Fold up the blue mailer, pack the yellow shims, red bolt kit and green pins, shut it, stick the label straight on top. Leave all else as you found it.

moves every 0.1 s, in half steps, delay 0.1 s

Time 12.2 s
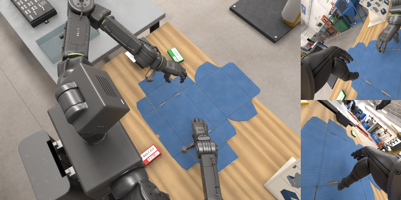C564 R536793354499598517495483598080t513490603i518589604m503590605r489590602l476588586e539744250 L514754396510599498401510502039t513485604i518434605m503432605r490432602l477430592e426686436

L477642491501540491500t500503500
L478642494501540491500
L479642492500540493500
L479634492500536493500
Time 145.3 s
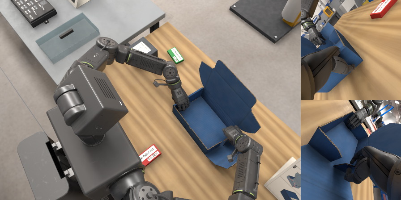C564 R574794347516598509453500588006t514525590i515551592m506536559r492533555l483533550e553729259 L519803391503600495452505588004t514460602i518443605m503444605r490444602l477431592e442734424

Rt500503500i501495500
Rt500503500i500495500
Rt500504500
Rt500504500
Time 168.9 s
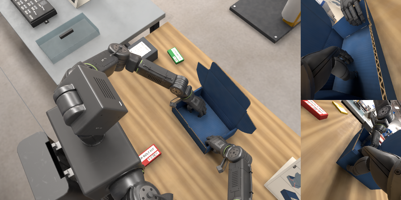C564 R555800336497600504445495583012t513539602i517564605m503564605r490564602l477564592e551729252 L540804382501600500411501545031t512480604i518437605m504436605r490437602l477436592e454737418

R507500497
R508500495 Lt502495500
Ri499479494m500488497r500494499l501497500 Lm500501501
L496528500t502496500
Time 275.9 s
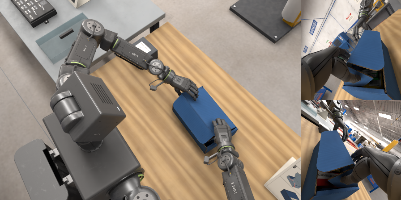C564 R555772348498589546496454589057t513504605i518574606m503574605r490575602l477576591e556709242 L529772388541589479421546540052t513493605i517426605m503430605r489432602l477431592e430713428

R500496486i500502499m500502500 L466458516500488500500t500501500i500499500m500499500r500499500l500499500
R502494479i500502499 L452444504500478500500i500498500m500498500r500498500l500498500
R502494475l500499500 L444444482499468497500t500503500i500496500m500495500r500495500l500495501
R503494473503500499500t501500500 L459458468499460497500t500504500i500498500m500494500r500491500l500494500e511420505
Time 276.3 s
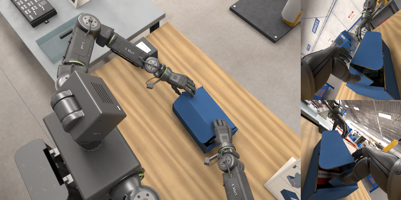C564 R556772346498589546496454589061t512503605i517578605m503576605r490577602l477578590e555710239 L525767389543589481419546535053t513493605i517425605m503429605r489432602l477430591e426705430

R503494473t500499500i500498501l500499501 L479476460499458497500m500496500e531460501
R502496482t500499499 L498490456500456500500t500503500l500497499e549496499
Ri500496501 L510498452501458498500l500497499e564524494
R499500497l500501500 L514502449501458498500e572542490
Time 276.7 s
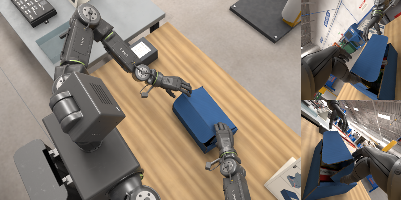C564 R556771342498588547496453588062t513503605i517579605m503576605r490577602l477577591e552713234 L521761384548587492414549514061t513497605i517423605m503424605r489423602l477425592e430695431

Rt500499500i501496500 L518502447501458498500e577556486
Ri501495500 L527504438501466498500e593556475
L539510427501476498500e609556462
L552516414501486498500e618550453
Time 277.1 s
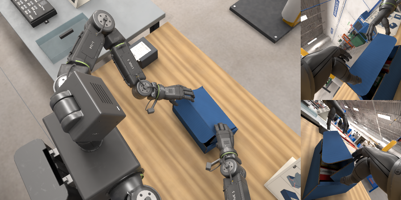C564 R556771342498588547497453588062t513502604i518578605m503576605r490577602l477578591e552714234 L524762375549587504413549493062t513498605i517423605m503424605r489423602l477422591e443703428

Ri500495501 L559520407e615550442
L545516429e583534454
Ri500495501 L524508461
hold
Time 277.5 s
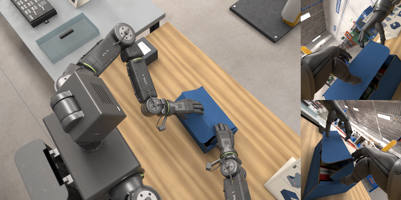C564 R557771342498588547497453588062t513502604i518578605m503576605r490577602l477578591e552714234 L534765362549587507414550488062t513498605i517423605m503424605r489423602l477422591e462711420

Ri500494500
hold
hold
R497500498i500496500 L507512504
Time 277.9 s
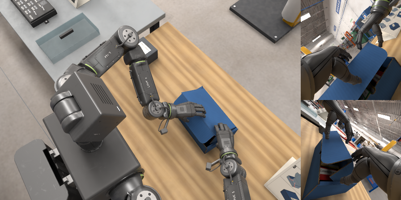C564 R557771342498588547497453588061t513502604i518576605m503576605r490577602l477578591e552714234 L535765360549587507414550488062t513498605i517423605m503424605r489423602l477422591e463712419

L513524509
R494502498 L518530512
R494502498i500497500 L520528513498500499500
R496504499i500498500 L520524513t500500499
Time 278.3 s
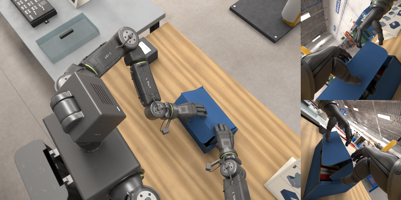C564 R556771342498588547497453588061t513502604i518574605m503576605r490577602l477578591e552714233 L537769361549587507414550488062t513498605i517423605m503424605r489423602l477422591e463713418

R496504499i500499500 L518520512
R492508497 L512520508e506504494
R489512495i500500501 L502524504t499498500
R487516494 L496526499
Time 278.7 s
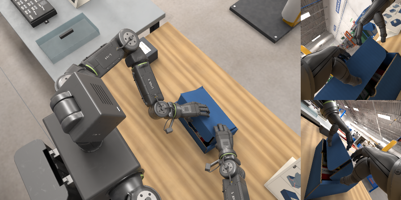C564 R556772342498588547497453588060t513502604i518574605m503576605r490577602l477578591e551714233 L540773363549587506414550488063t513499604i517423605m503424605r489423602l477422591e464715418

R489518495i500500501 L492526497
R489520495i500501500 L489526495
R489518495 L489522495
R491514496 L492516494
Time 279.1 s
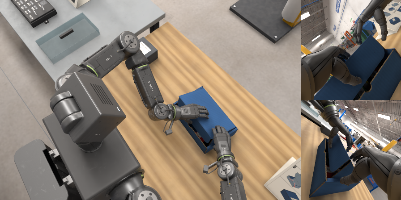C564 R554775341498588547496453588061t513502604i517575606m503576605r490577602l477578591e550717233 L540777363550587507414550488062t513498604i517423605m503424605r489423602l477422591e464718417

L495508497
Ri500500499 Lt499498501
Li501502501
Ri501500499
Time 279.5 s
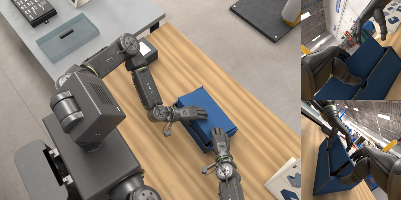C564 R553777340498588547496453588061t513502604i517576605m503576605r490577602l477578591e549718232 L539779362550587507414550488063t513498604i517422605m503424605r489423602l477422591e463719416

hold
L479488506499504504500t500496500i500503500m500501500r500505500l500504501
R500500500500498500500i500500501 L446466517500510514500t500493500i500505500m500502500r500506500l500505501e466448537
R497508498 L417448534498516521500e434422557
R491522496 L406444551499520523500t500503500i500499500m500499500r500497500l500497499e409410562
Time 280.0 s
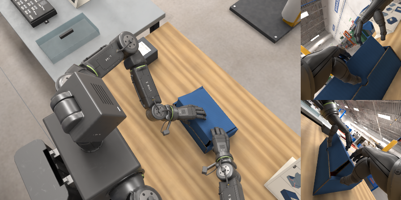C564 R554777340498588547496453588062t513502604i518576605m503576605r490577602l477578591e549719232 L536777363547588505413548490059t513495605i517424605m503424605r489427602l477426592e461717418

R486536496 L414456572498522518500i500497500l500495499e375424558
R486546493 L427472596499524512500e351440547
R487550494 L438482612500524507500r500498500e338460531
R489550495 L441488622499526504500e341466515
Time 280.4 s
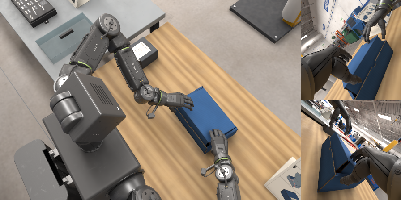C564 R552782339498588547496453588062t513502604i517577605m503576605r490577602l477578591e546724231 L521770374538593500407538501061t513497605i517424606m503424605r489424602l477422591e442704428

R492544497i500498500 L441490624499526504500
R495534497 L441492624499526504500
R497522498 L452492600499520502500
L472494561
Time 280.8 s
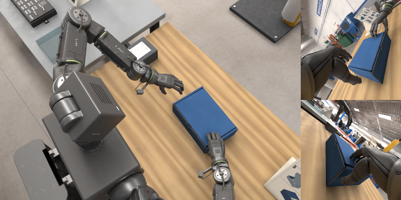C564 R551789339498588547496453588062t513502604i517576605m503577605r490577602l477578591e542731232 L511768395535594495408535515062t513498605i517423606m503424605r489423602l477422591e417697430

Ri501499500 L488496526
Rm500498500
hold
hold
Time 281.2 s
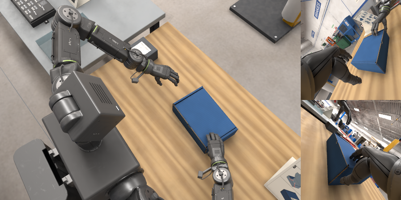C564 R551791339498588547496453588062t513502604i518576605m503578605r490577602l477578591e541732232 L508768402534594492408535519062t513498605i517423606m503424605r489423602l477422591e411695429

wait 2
Rm500497501
L502500497
hold
Ri499500500m500496500
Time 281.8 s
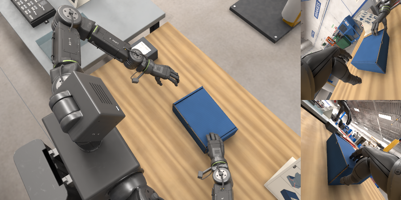C564 R551790339498588547496453588062t513502604i518576605m503578606r490577602l477578591e541732232 L508768402534594492408535519062t513498605i517423606m503424605r489423602l477422591e411695429

hold
L498498499
hold
R499496497
R501468498m500496500
R500434500
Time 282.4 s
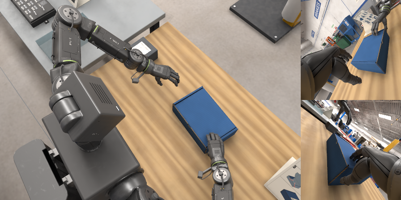C564 R551790339498588547496453588061t513502604i517576605m503576605r490577602l477578591e541732232 L508768402534594492408535519062t513498605i517423606m503424605r489423602l477422591e412695429

R500408500m500501500
R499404497
R498430496m500503500
hold
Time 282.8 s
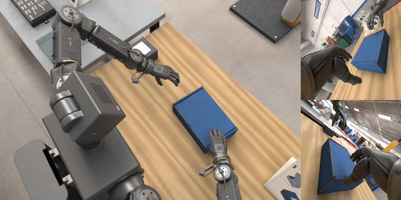C564 R551776339498588547496453588061t513502604i517576605m503575605r490577602l477578591e548719231 L508768402534594492408535519062t513498605i517423606m503424605r489423602l477422591e412695429

hold
hold
hold
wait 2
Le500504500
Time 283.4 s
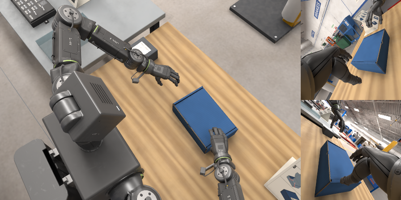C564 R551773339498588547496453588061t513502604i517576605m503577605r490577602l477578591e550714231 L508768402534594492408535519062t513498605i517423606m503424605r489423602l477422591e412695429

Lt500502500m500501500r500501500e497510498
L494500498499502497500t500496500i500505500m500506500r500507500l500506501
L487500498499502494500t500490500i500511500m500512500r500512500l500511501
L480502501498500489500t500490500i500511500m500512500r500512500l500512501
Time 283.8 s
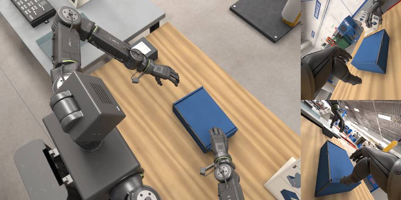C564 R551773339498588547496453588061t513502604i517576605m503577605r490577602l477578591e550714231 L508768402535593492409536520059t513497605i517426606m503427605r489427602l477426592e411697429

L478502500496500488500t500491500i500511500m500507500r500505500l500505500
L476502503497500486500t500491500i500505500m500505500r500505500l500504500
L477500502497500486500t500501500i500501500m500501500l500503500
L477502502497500486500t501490498i500507499m500506499
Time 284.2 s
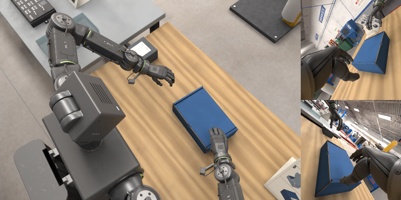C564 R551773339498588547496453588061t513502604i517576605m503577605r490577602l477578591e550714231 L505768402541591490412542519036t513485605i517437606m503437605r489436602l477435592e404702427

L477502502497500486500t500497500i500502500m500502500
L477502502497500486500t501488498i500506499m500503499
L475502505499500487500t499501500i500498500m500499500
L475502505499500487500
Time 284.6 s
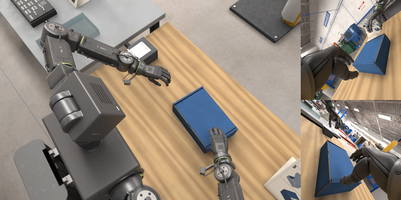C564 R551773339498588547496453588061t513502604i517576605m503577605r490577602l477578591e550714231 L501768403548587488415550519025t513479604i517442605m503440605r489438602l477437592e396709422

L474504507499500487500
L472504506497498486500
L472504506497498486500t500501500
L468504505496498481500
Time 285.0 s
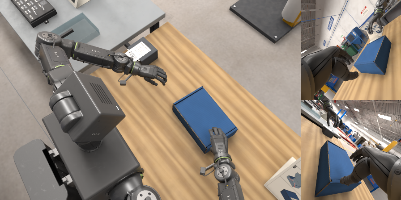C564 R551773339498588547496453588061t513502604i517576605m503577605r490577602l477578591e550714231 L497769404555583487419556518030t512482604i517439605m503439605r489438602l477437592e388715417

L452506507494500472500e443556431
L435508512492500461500e437570407
L422510513491498456500e440572395
L418512518493492457500
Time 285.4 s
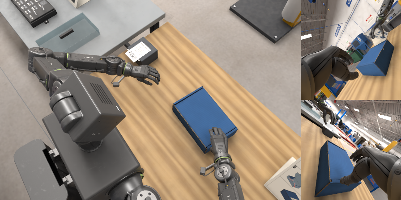C564 R551773339498588547496453588061t513502604i517576605m503577605r490577602l477578591e550714231 L490769405568572484430570516031t512482604i517439605m503439605r489439602l477437592e379724406

L425512527496482466500
L430514537498470477500
L433514547499460487500
L434514549500454493500
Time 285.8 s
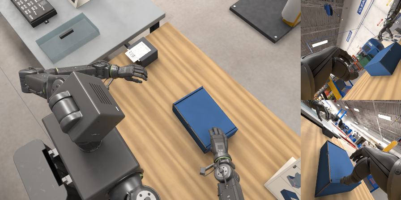C564 R551773339498588547496453588061t513502604i517576605m503577605r490577602l477578591e550714231 L477771411581557492443582507031t512482604i517439605m503439605r489439602l477437592e371733389

L436514553502452494500
L436514553501450496500
L439514553501450496500
L439514553501450496500
